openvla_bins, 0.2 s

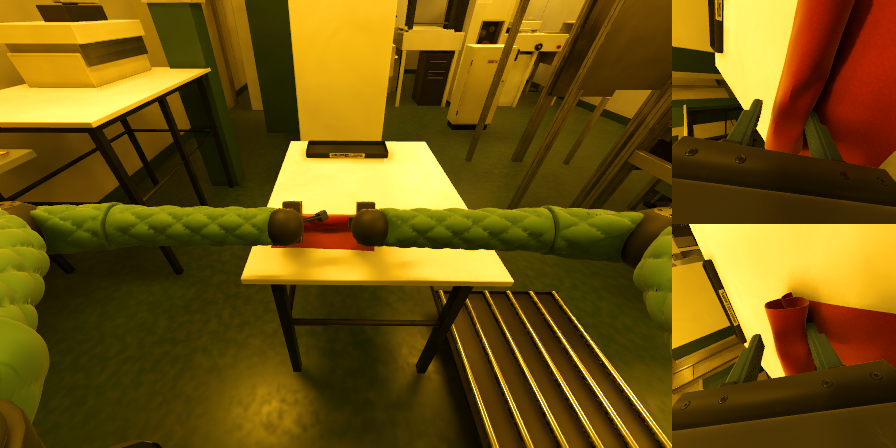R 80 -15 790, 1 -11 99, 0 99 11, 52. L -116 -17 792, 0 -11 99, 0 99 11, 52. Base. Camera 534, 0 -77 -64

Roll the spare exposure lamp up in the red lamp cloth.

128 127 123 128 128 128 124 128 127 123 127 128 128 124 128 128 128
